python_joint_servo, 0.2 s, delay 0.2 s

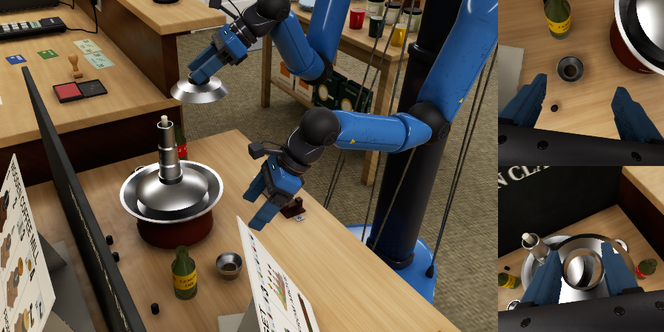R joints -20 15 125 -33 -96 -154, 583 -162 361, 72 -31 -62, -39 -92 0, 48. L joints -5 14 96 12 -80 159, 621 117 165, 48 -26 -84, -47 -88 0, 80. Torso joints 716. Base. Camera 1050 693 769, -48 -67 -57, -81 58 1
right.servo_j([-0.344, 0.265, 2.180, -0.567, -1.675, -2.693])
right.gripper.move(0.048)
left.servo_j([-0.096, 0.249, 1.675, 0.215, -1.389, 2.769])
left.gripper.move(0.080)
torso.move(0.716)
base.move(0.000, 0.000, 0.000)

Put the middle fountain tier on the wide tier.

right.servo_j([-0.293, 0.435, 1.984, -0.362, -1.563, -2.847])
right.gripper.move(0.039)
left.servo_j([-0.095, 0.248, 1.677, 0.216, -1.390, 2.768])
